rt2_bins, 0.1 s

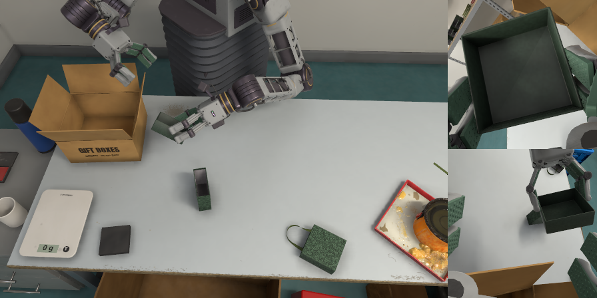R 503 218 314, -23 76 -61, 86 45 24, 112. L 526 400 230, 85 -38 -36, -52 -64 -57, 90. Camera 818 927 968, -38 -43 -82, -74 68 -1

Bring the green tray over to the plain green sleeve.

0 128 142 124 124 118 134 0 122 120 126 122 135 119 59
